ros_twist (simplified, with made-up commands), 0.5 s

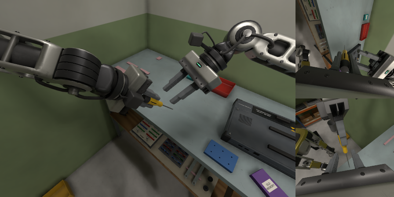R 381 -79 1055, -14 70 -70, 94 31 12, 40. L 367 -22 1042, 30 -64 -71, 29 -65 71, 23. Base. Camera 120 -2 1311, 69 -2 -72, -3 -100 0

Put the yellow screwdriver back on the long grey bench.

right_twist: {linear: {x: -0.005, y: 0.029, z: -0.030}, angular: {x: 0.00, y: 0.00, z: 0.00}}
right_gripper: {position: 0.040}
left_twist: {linear: {x: 0.000, y: 0.000, z: 0.000}, angular: {x: 0.00, y: 0.00, z: 0.00}}
left_gripper: {position: 0.000}
cmd_vel: {linear: {x: 0.000, y: 0.000}, angular: {z: 0.000}}
